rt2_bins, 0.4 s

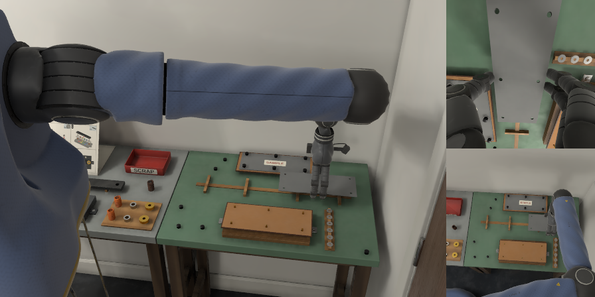R 566 -799 875, 1 1 -100, -99 13 -1, 99, tips 0 -63 177, 15 58 178, -15 59 178. Base. Camera -705 -554 1909, 82 5 -57, 4 -100 -3

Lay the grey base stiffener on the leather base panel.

0 101 158 136 128 128 128 114 128 128 128 128 128 128 128 128 128 128 128 128
